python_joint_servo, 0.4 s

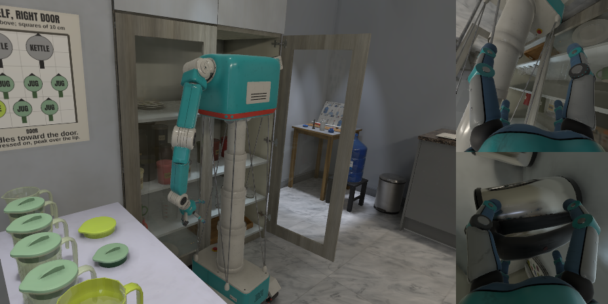R joints 66 86 -76 133 19 -65 -40, 514 -358 1262, 89 -12 -45, -22 74 -64, 119, tips 0 -66 123, 66 0 123, 0 66 123, -66 0 123. L joints -19 32 -48 47 -31 39 -10, 21 281 687, 24 -68 -69, 18 73 -66, 126, tips 0 73 123, 73 0 123, 0 -73 123, -73 0 123. Torso joints 670. Base. Camera -1030 1227 1430, 64 -72 -28, -74 -67 4
right.servo_j([1.157, 1.506, -1.320, 2.321, 0.333, -1.137, -0.694])
right.gripper.move(0.119)
right.move_thumb(0.000, -0.066, 0.123)
right.move_index(0.066, 0.000, 0.123)
right.move_middle(0.000, 0.066, 0.123)
right.move_ring(-0.066, 0.000, 0.123)
left.servo_j([-0.334, 0.552, -0.841, 0.816, -0.541, 0.688, -0.169])
left.gripper.move(0.126)
left.move_thumb(0.000, 0.073, 0.123)
left.move_index(0.073, 0.000, 0.123)
left.move_middle(0.000, -0.073, 0.123)
left.move_ring(-0.073, 0.000, 0.123)
torso.move(0.670)
base.move(0.000, 0.000, 0.000)

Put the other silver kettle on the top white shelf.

right.servo_j([0.917, 1.383, -1.365, 2.264, -0.247, -1.215, -0.465])
right.gripper.move(0.105)
right.move_thumb(0.000, -0.062, 0.123)
right.move_index(0.058, 0.000, 0.123)
right.move_middle(0.000, 0.058, 0.123)
right.move_ring(-0.059, 0.000, 0.123)
left.servo_j([-0.334, 0.551, -0.841, 0.814, -0.541, 0.690, -0.169])
